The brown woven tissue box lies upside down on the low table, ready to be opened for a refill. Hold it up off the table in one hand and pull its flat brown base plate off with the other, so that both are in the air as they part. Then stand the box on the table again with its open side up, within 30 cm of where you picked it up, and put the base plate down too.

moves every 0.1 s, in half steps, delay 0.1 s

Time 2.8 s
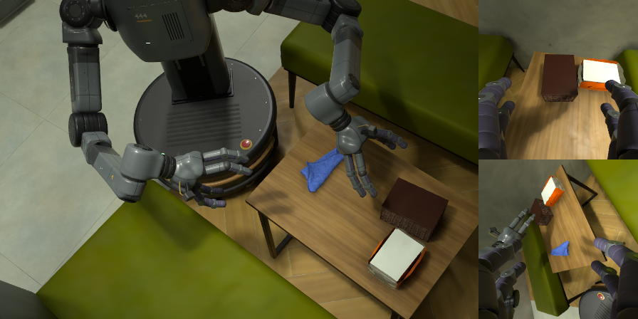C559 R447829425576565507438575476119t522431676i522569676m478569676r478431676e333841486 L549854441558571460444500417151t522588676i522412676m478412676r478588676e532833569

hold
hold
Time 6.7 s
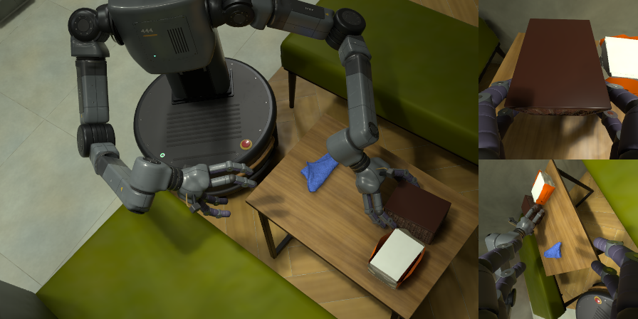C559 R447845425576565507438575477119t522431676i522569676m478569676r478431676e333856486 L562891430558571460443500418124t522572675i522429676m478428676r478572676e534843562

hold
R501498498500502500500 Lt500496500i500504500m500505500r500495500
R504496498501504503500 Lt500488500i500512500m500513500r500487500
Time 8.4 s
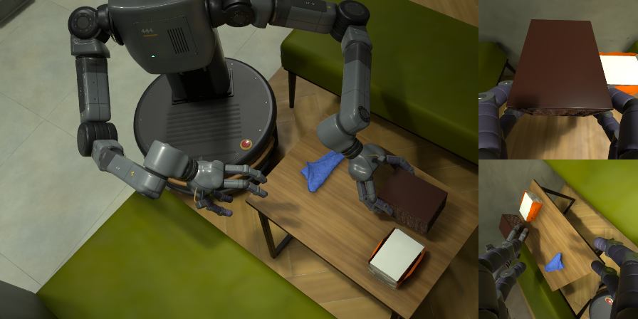C559 R454840419564577493423564497119t522431676i522569676m478569676r478431676e340845479 L557871431562567459437511423100t522561676i522442676m478442676r478561675e538833562

R509490492499512509500 L435468497509528480500e507474500
R512488491501512510500 L430480490509530484500
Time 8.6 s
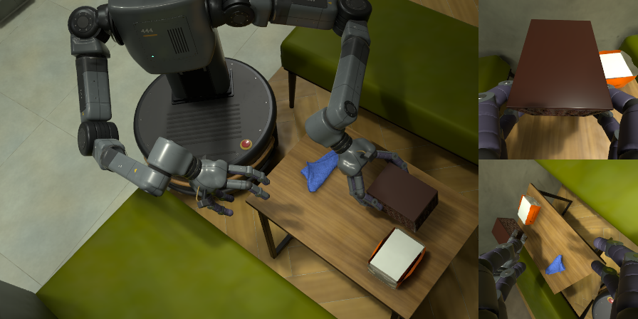C559 R455839418561579491421561501119t522431676i522569676m478569676r478431676e341842478 L550865431563564456432519430100t522561676i522442676m478442676r478561675e540829562

R514490492502512508500 L427490486507532488500
R512492491502512508500 L424496484506534490500
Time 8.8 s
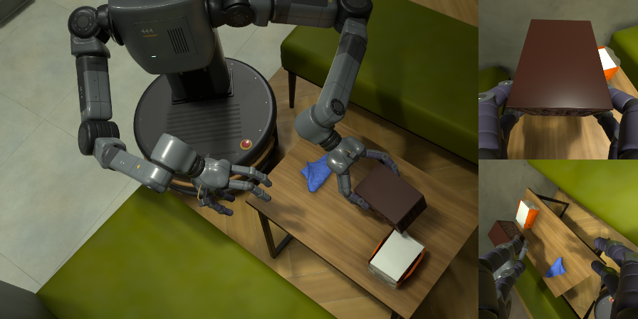C559 R456838417558581489419558505119t522431676i522569676m478569676r478431676e343839476 L543863430562561451426526439100t522561676i522442676m478442676r478561675e540827562

R509490492502510508500 L422502483505536491500
R511490493500510507500 L423504481504536493500e498504499
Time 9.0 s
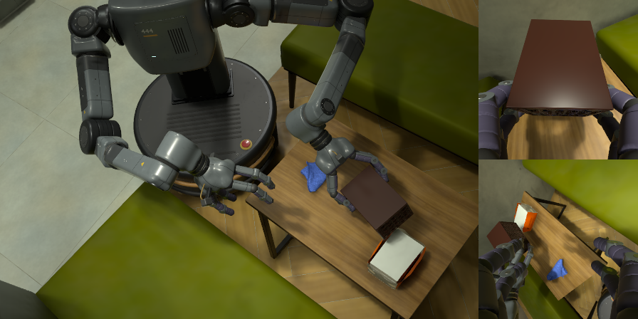C559 R458837416555583487418556509119t522431676i522569676m478569676r478431676e346837475 L534862429558560445420531449100t522561676i522442676m478442676r478561675e541825562

R511494493500510507500 L421512480503536495500e497512498
R511498493500510507500 L421514480503536495500
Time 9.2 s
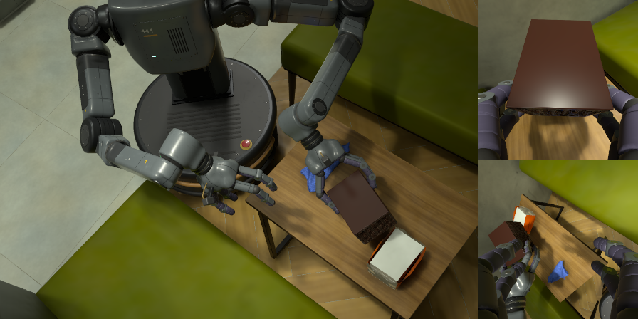C559 R459836415552584485416553512119t522431676i522569676m478569676r478431676e348834475 L526863426552560439414534461100t522561676i522442676m478442676r478561675e541825562

R512498491501510505500 L421514480503536495500
R512502491501508505500 L423512481500536496500
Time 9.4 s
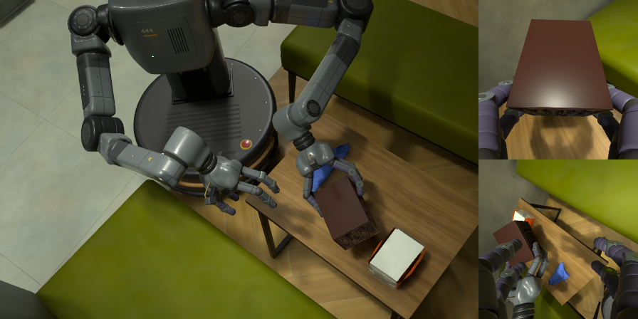C559 R460836414549586484415551516119t522431676i522569676m478569676r478431676e350832474 L517865424544560433411537474100t522561676i522442676m478442676r478561675e540826561

R514508492501506505500 L421512485501534494500
R516512493500506504500 L422510487501534494500
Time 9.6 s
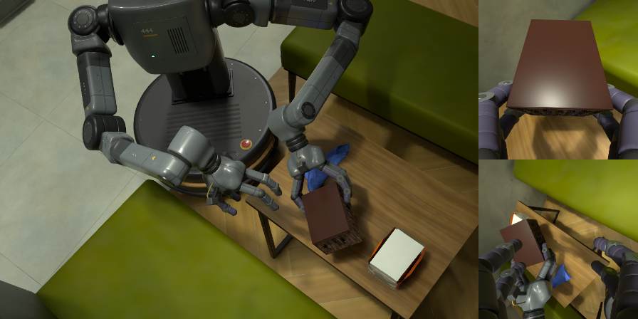C559 R461836413546587483415549519119t522431676i522569676m478569676r478431676e352830474 L508866422536559428409539486100t522561676i522442676m478442676r478561675e540828560

R513516494 L428506489501534494500
R512516495500502500500 L436506491501530494500
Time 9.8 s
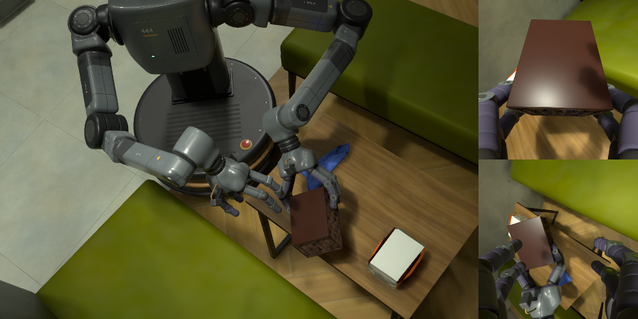C559 R463838412544588483414547521119t522431676i522569676m478569676r478431676e354828474 L499867420528559424409542498100t522561676i522442676m478442676r478561675e539830559

R509516496500502500500 L444504493501526494500
R508514498 L452504495500522496500
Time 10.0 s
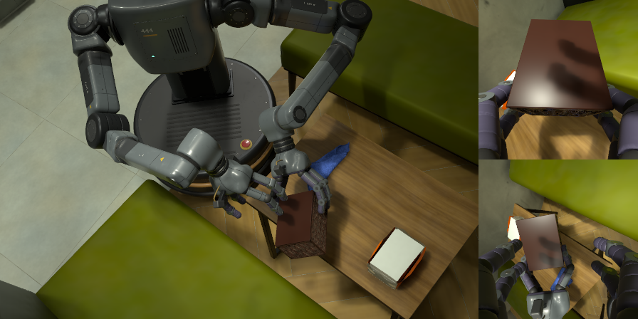C559 R464840411544588482414547522119t522431676i522569676m478569676r478431676e355828474 L492868419521559422411544509100t522561676i522442676m478442676r478561675e539831558

R506512497 L461502496499518497500
R504510498500500500500 L470502496501514498500
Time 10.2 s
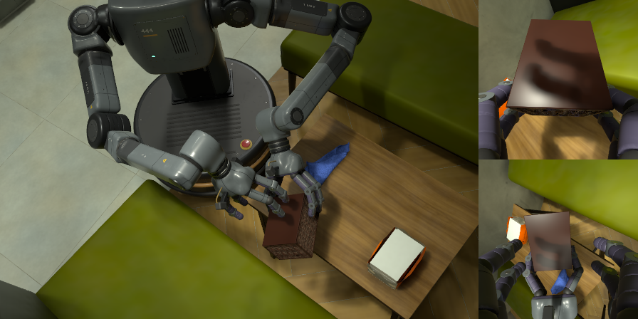C559 R465841411544588482415547522119t522431676i522569676m478569676r478431676e355829474 L486868419516559421413546517100t522561676i522442676m478442676r478561675e538833557

R503508499 L483500497501508498500
hold
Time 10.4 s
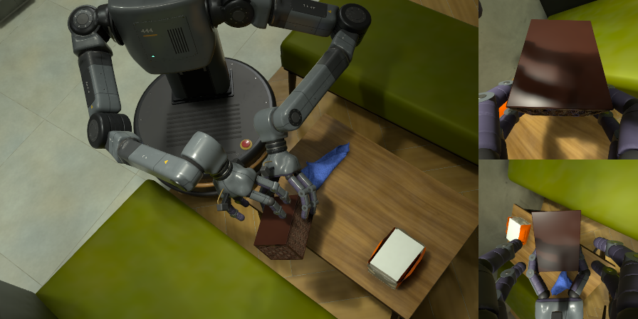C559 R466843410544588482415547522119t522431676i522569676m478569676r478431676e356829474 L482869418512559420414547522100t522561676i522442676m478442676r478561675e538834556

hold
hold
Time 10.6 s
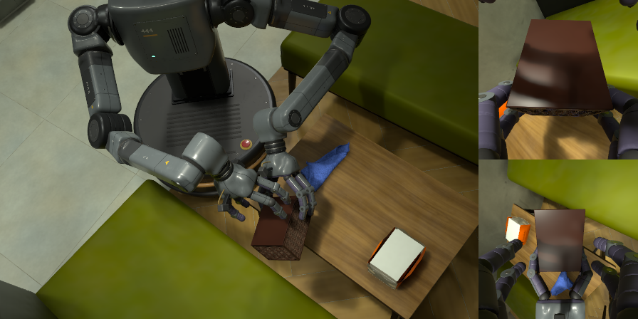C559 R466843410544588482415547522119t522431676i522569676m478569676r478431676e356829474 L482869418511559420415547523100t522561676i522442676m478442676r478561675e538834556

R504516498
R510532494e512516507
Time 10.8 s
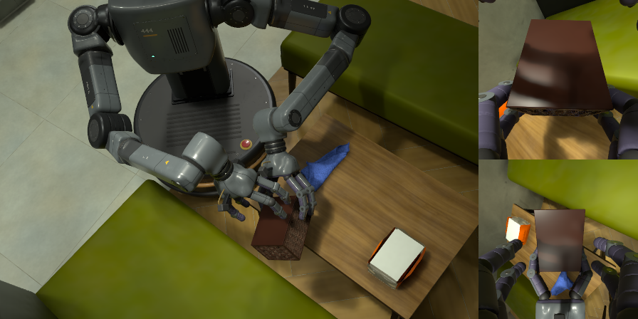C559 R466843410544588482415547522119t522431676i522569676m478569676r478431676e356829474 L482869418511559420415547523100t522561676i522442676m478442676r478561675e538834556

R516540493501500498500
R516538493
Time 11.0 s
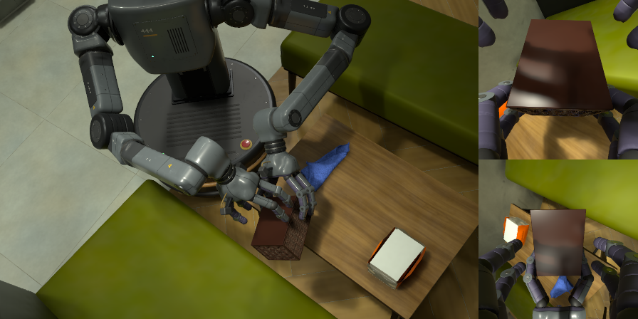C559 R468848410544588482415547522119t522431676i522569676m478569676r478431676e357831475 L482869418511559420415547523100t522561676i522442676m478442676r478561675e538834556

R513534494 L499498502
R512528495
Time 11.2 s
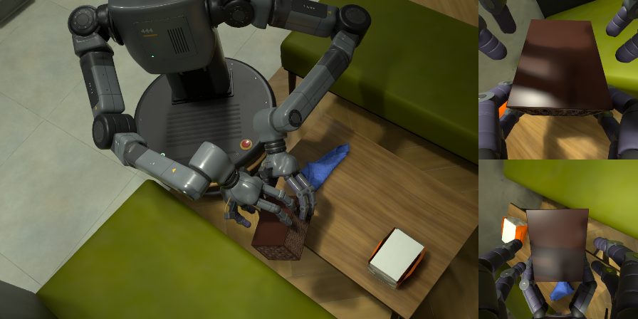C559 R469852409544588483415547523119t522431676i522569676m478569676r478431676e358832476 L482869418511559420415547523100t522561676i522442676m478442676r478561675e538834556

R509520496
R506514497
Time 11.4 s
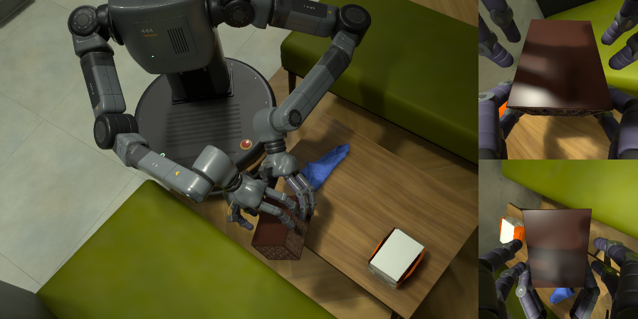C559 R470855408544588483415547523119t522431676i522569676m478569676r478431676e359833476 L482869418511559420415547523100t522561676i522442676m478442676r478561675e538834556

R504506500
R502502501
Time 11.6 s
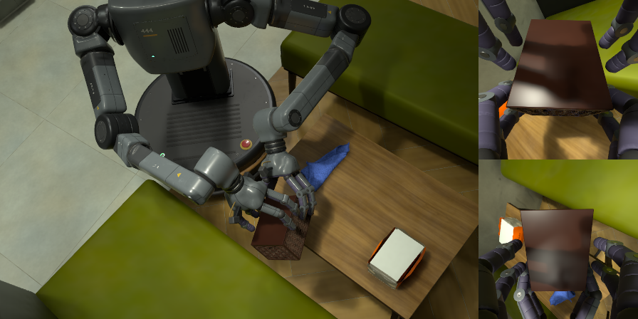C559 R471856408544588482415547523119t522431676i522569676m478569676r478431676e359833477 L482869418511559420415547523100t522561676i522442676m478442676r478561675e538834556

hold
hold
R500496500502500501500t500511500i500492500m500492500r500508500
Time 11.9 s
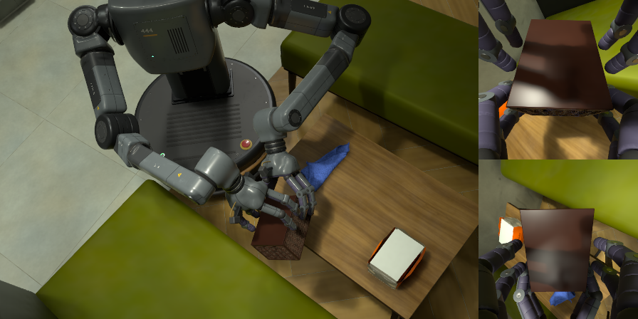C559 R471856408544588482415547522119t522431676i522569676m478569676r478431676e359833477 L482869418511559420415547523100t522561676i522442676m478442676r478561675e538834556

R499496502t500514500i500489500m500489500r500512500
R499496502i500488500m500488500r500512500
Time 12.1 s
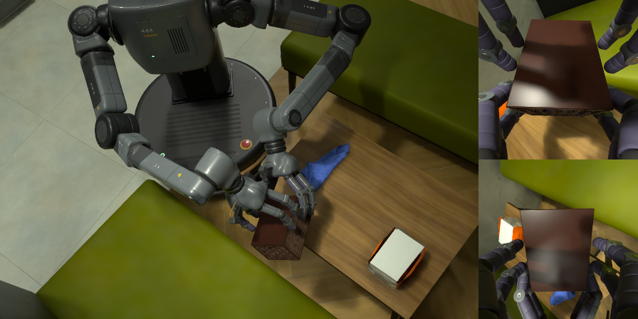C559 R471856408544588483415547523109t522437676i522565676m478565676r478435676e360833477 L482869418511559420415547523100t522561676i522442676m478442676r478561675e538834556

R497498501500502500500t500498500i500498500m500498500r500502500
Rt500509500i500480500m500481500r500518500
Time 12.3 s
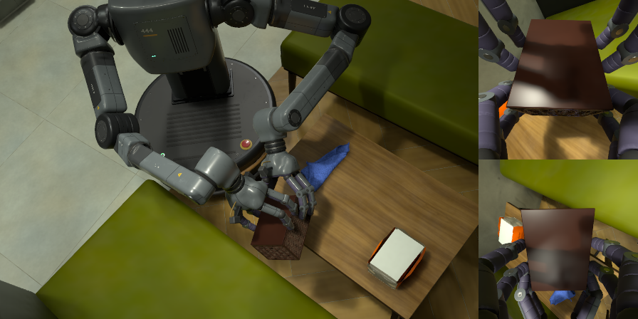C559 R471856408544588483415547523104t522439676i522562676m478562676r478438676e360833477 L482869418511559420415547523100t522561676i522442676m478442676r478561675e538834556

R500500500t500523499i500463497m500463497r500536497
Rt500531497i500454493m500455493r500547493
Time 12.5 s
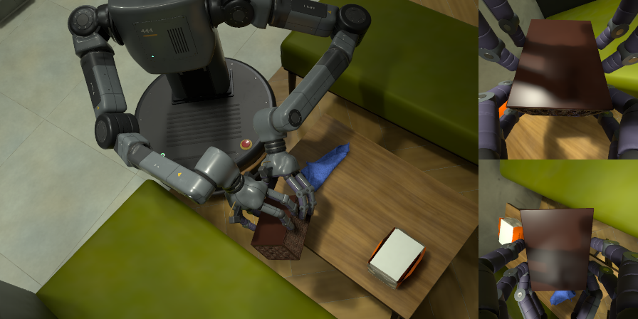C559 R471856408544588483415547524104t522438676i522561676m478561676r478438676e360833477 L482869418511559420415547523100t522561676i522442676m478442676r478561675e538833556

Ri500456493
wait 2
R494490499
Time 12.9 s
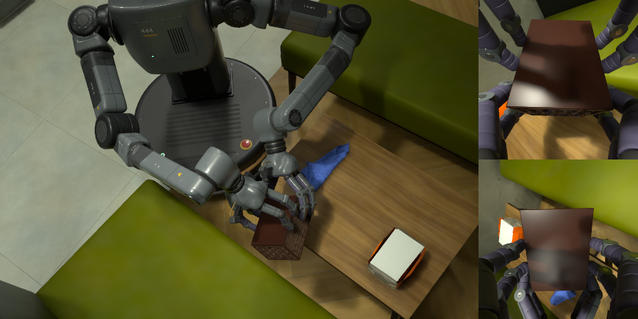C559 R471856408544588483415547523101t522439676i522560676m478560676r478439676e360833477 L482869418511559420415547523100t522561676i522442676m478442676r478561675e538834556

R489480496
R484472491
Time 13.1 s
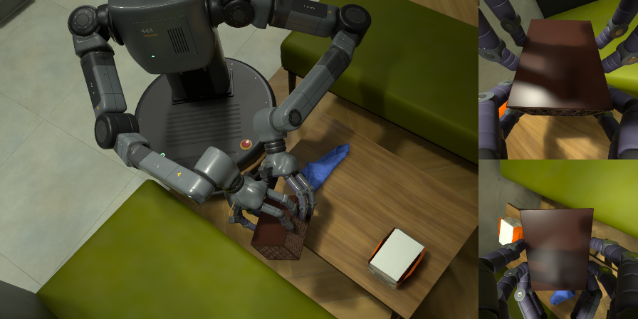C559 R471855408544588483415547523101t522439676i522560676m478560676r478439676e360833476 L481868418511559420415547523100t522561676i522442676m478442676r478561675e538834556

R478468485
R478470483
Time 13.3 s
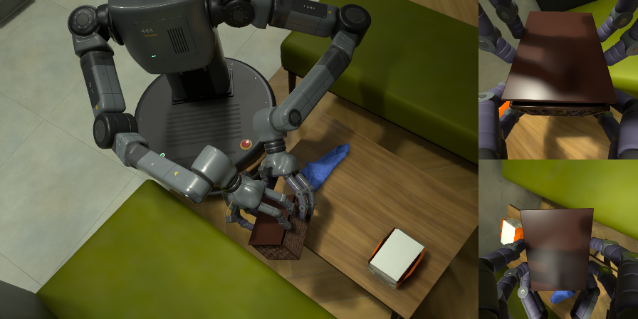C559 R469852407544588482415547523101t522439676i522560676m478560676r478439676e359832476 L482869418511559420415547523100t522561676i522442676m478442676r478561675e538834556

R482476483
R484478484
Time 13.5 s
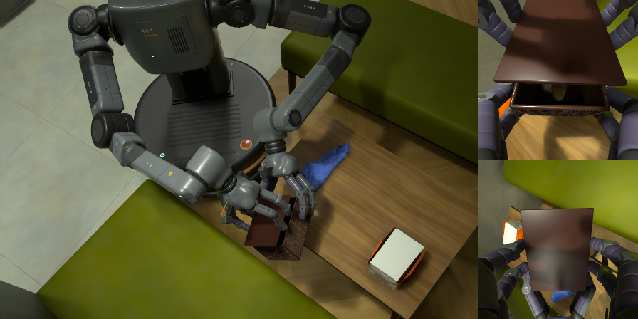C559 R467849405544588483415547524101t522439676i522560676m478560676r478439676e358830475 L482869418511559420415547523100t522561676i522442676m478442676r478561675e538834556

R486482488
R492490493
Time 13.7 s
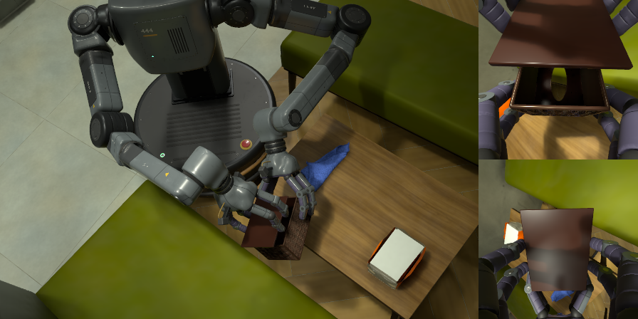C559 R465847403544588483415547524101t522439676i522560676m478560676r478439676e358828475 L482869418511559420415547523100t522561676i522442676m478442676r478561675e538834556

hold
hold
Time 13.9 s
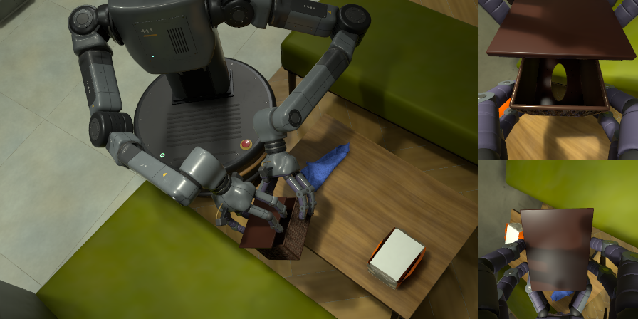C559 R464846403544588483415547524101t522439676i522560676m478560676r478439676e357827474 L482869418511559420415547523100t522561676i522442676m478442676r478561675e538834556

R493496492496496502500 L506506506e505494512
R486494488494492503500 L515514513499500502500
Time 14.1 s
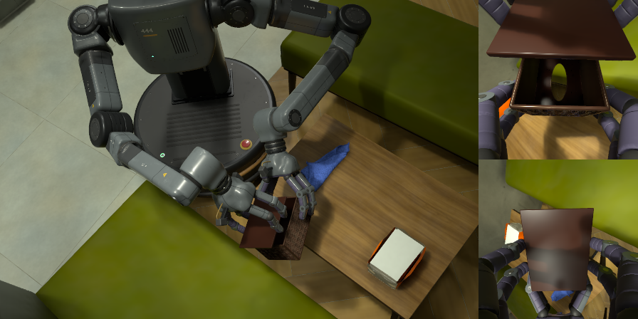C559 R464846403544588483415547523101t522439676i522560676m478560676r478439676e357827474 L482869418511559420415547523100t522561676i522442676m478442676r478561675e538834556

R491504504488486505500 L526520519500498504500
R498518524485480505500 L532518521501496505500
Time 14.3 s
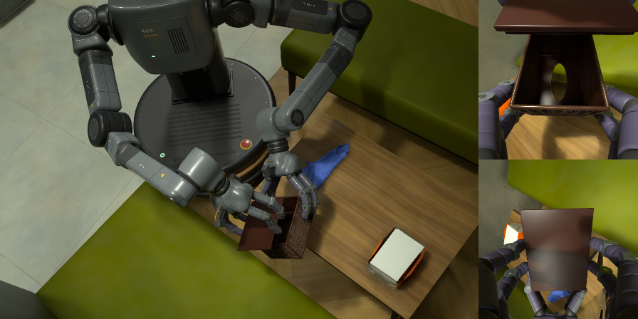C559 R463846401543588481413546518101t522439676i522560676m478560676r478439676e357826474 L484871420511559420414546523100t522561676i522442676m478442676r478561675e539831558

R504522530485482505500 L530514520501494505500
R505520528488484505500 L529510517500494507500
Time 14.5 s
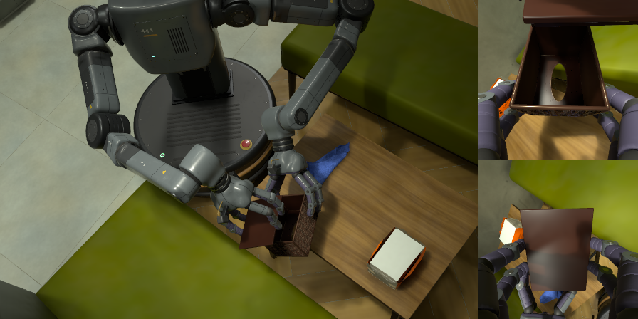C559 R463848404542588479411545509101t522439676i522560676m478560676r478439676e355829474 L488873422511560421413544521100t522561676i522442676m478442676r478561675e541824561

R505518528490486506500 L526508515502494508500
R503518527490486506500e493522505 L528506516502494508500e501374487
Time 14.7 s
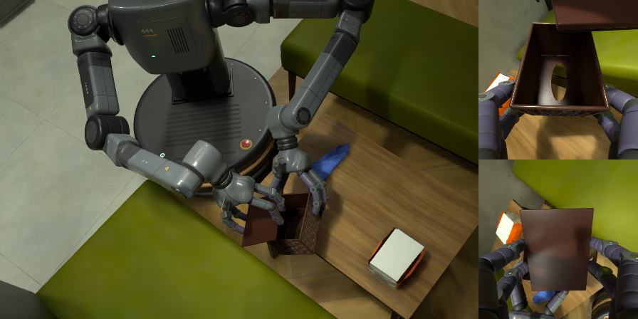C559 R464850407542588478410543502101t522439676i522560676m478560676r478439676e353831475 L491874424511560421411542519100t522561676i522442676m478442676r478561675e542814562

R504522533487482506500 L536506521503492511500e492364491
R506526538484478507500 L548506525504490514500e485378503
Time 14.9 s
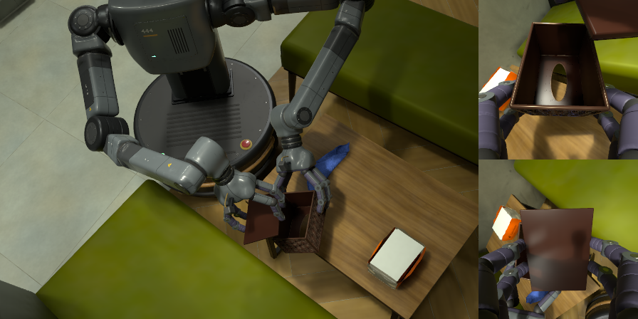C559 R464853410541588476409541495101t522439676i522560676m478560676r478439676e352833475 L494875426511561422409538518100t522561676i522442676m478442676r478561675e543801560

R507528543482476508500 L556506527504488516500e479400509
R508534546482476508500 L561508530505486519500
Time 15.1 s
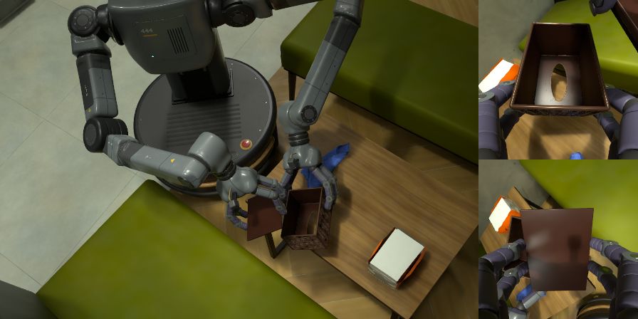C559 R465856415541588474409538484101t522439676i522560676m478560676r478439676e350836476 L499876429510563423407533514100t522561676i522442676m478442676r478561675e541788560

R509534549482474508500 L563508531505486519500
R508534551481474510500 L563506531503486518500
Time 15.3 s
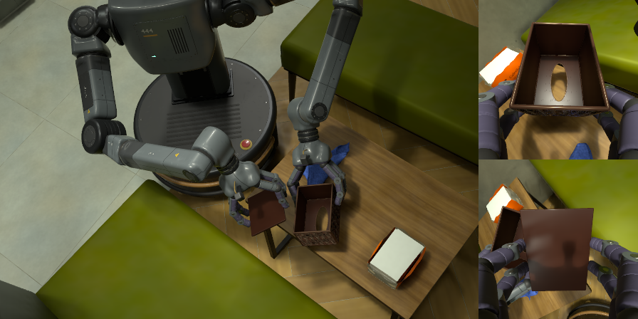C559 R466860420541587471410533473101t522439676i522560676m478560676r478439676e347839476 L506877432510565425404525510100t522561676i522442676m478442676r478561675e538778562

R510534552481474510500 L560508532503486518500
R509534549481472510500 L558508531506486517500
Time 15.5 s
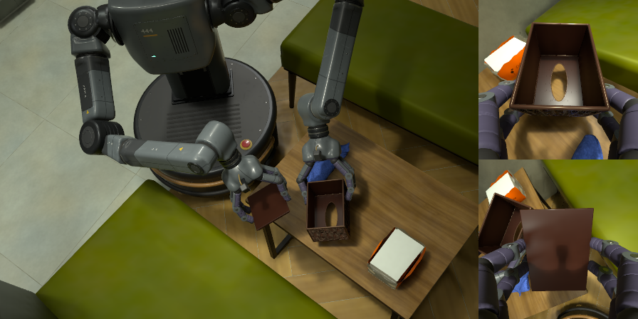C559 R467863425540586469412527461101t522439676i522560676m478560676r478439676e345841477 L513878436509567426402518505100t522561676i522442676m478442676r478561675e536772564

R508534551479472509500 L556510527504486516500
R506534550480474507500e482518508 L551512524503488515500
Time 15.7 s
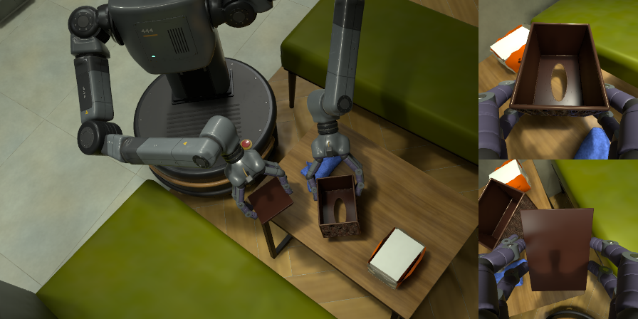C559 R468867431541585466416521450101t522439676i522560676m478560676r478439676e343842478 L520879439508569428401512500100t522561676i522442676m478442676r478561675e533766565

R507534548482474508500e486518508 L544518523502490513500
R509532544482476508500 L536524518502492508500
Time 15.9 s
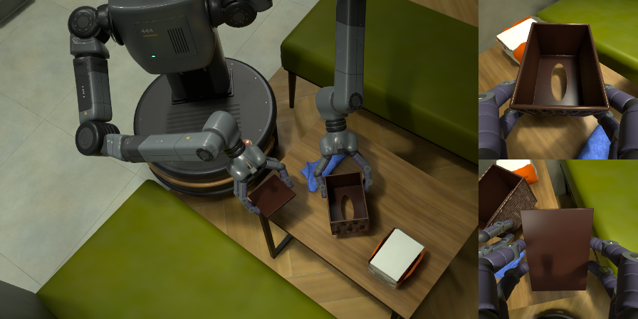C559 R469871436542583464421514440101t522439676i522560676m478560676r478439676e341844478 L525881442507570429400506495100t522561676i522442676m478442676r478561675e531762565

R507538541484478507500 L523530513503494506500
R506544534487482506500 L517532507501496505500
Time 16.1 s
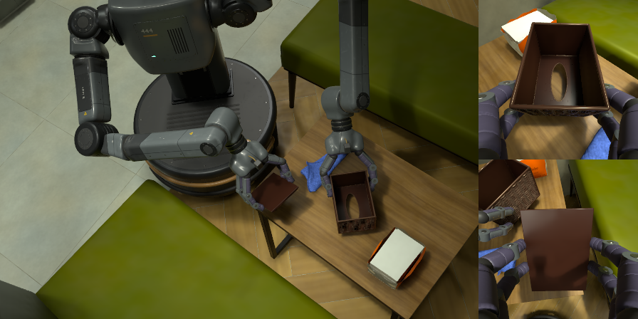C559 R470875441543582462426507433101t522439676i522560676m478560676r478439676e339846479 L528884443507571430400503493100t522561676i522442676m478442676r478561675e531761564

R503546523491488504500 L507530504
R502544513495492501500 L503524502
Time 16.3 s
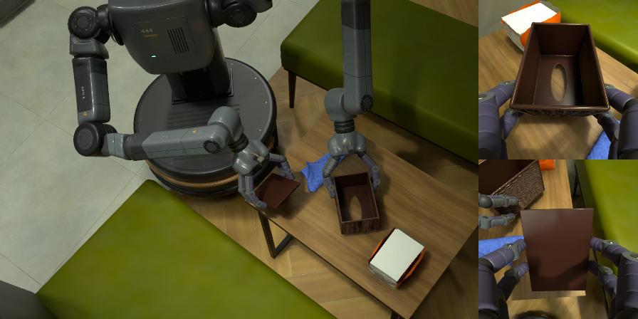C559 R470880444543581461430502428101t522439676i522560676m478560676r478439676e338847480 L530888444506572430400501492100t522561676i522442676m478442676r478561675e531762563

R499536506 L502518501
R499528502 L498514499
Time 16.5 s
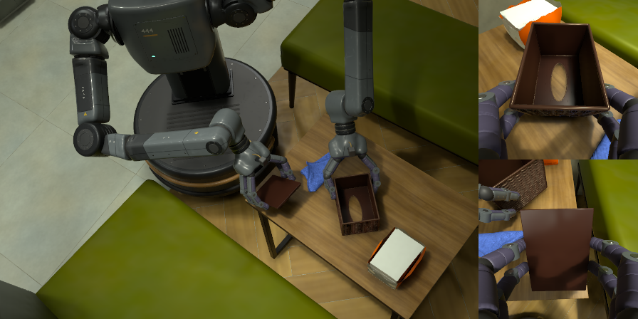C559 R471884445544581460432501427101t522439676i522560676m478560676r478439676e337848480 L530890444506572430400501492100t522561676i522442676m478442676r478561675e533766564

R500516500500500500500 L497508501
hold
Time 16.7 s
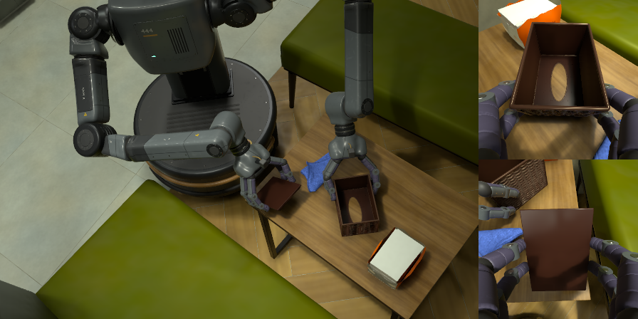C559 R471887445544581460432501427101t522439676i522560676m478560676r478439676e337849481 L530891444506571430400501492100t522561676i522441676m478442676r478561675e535769564

hold
Rt500517500i500470498m500457494
Rt500486499i500512499m500473498r500528498
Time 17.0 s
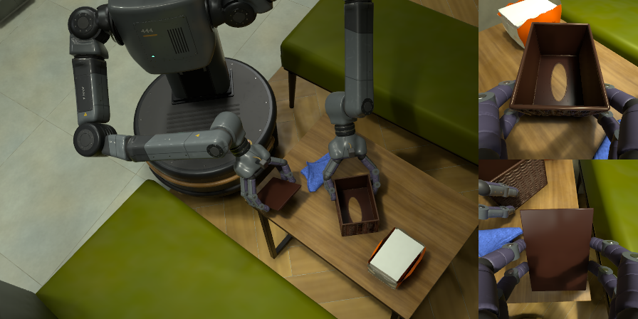C559 R471887445544581460432501426101t522439676i522560676m478560676r478439676e337849481 L530891444506571430400500492100t522561676i522441676m478442676r478561675e535769565

Rt500483498i500516498
Rt500479496i500517498
